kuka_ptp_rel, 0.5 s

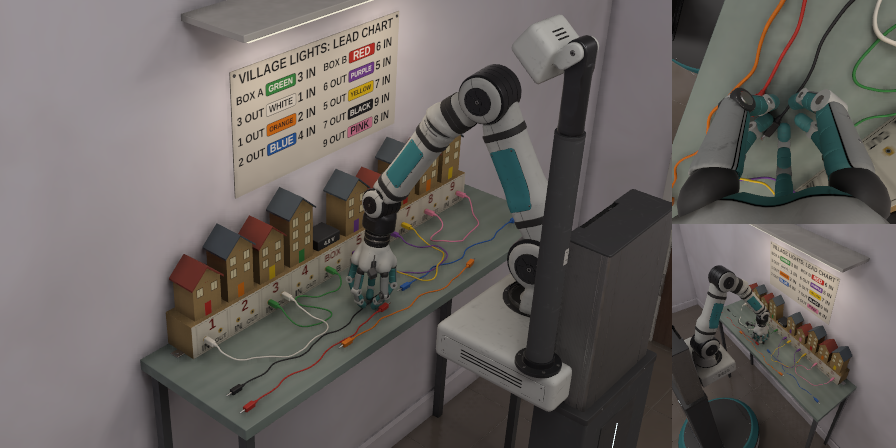R joints -6 20 129 14 31 11, 458 76 879, 0 13 -99, 95 -30 -4, 29, tips 0 -23 147, 21 -7 147, 13 18 147, -13 18 147, -22 -7 147. Torso joints 667. Base. Camera -800 1597 2229, 58 -64 -50, -74 -67 1

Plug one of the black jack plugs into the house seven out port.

PTP_REL {A1 0.69, A2 0.05, A3 0.10, A4 0.05, A5 -0.06, A6 -0.75}
GRIP(0.9)
SET_thumb({thumb_x 0.0, thumb_y 9.2, thumb_z -3.6})
SET_index({index_x -12.1, index_y 4.3, index_z -5.1})
SET_middle({middle_x -7.3, middle_y -10.0, middle_z -5.5})
SET_ring({ring_x 6.9, ring_y -9.0, ring_z -5.2})
SET_little({little_x 12.0, little_y 3.5, little_z -5.1})
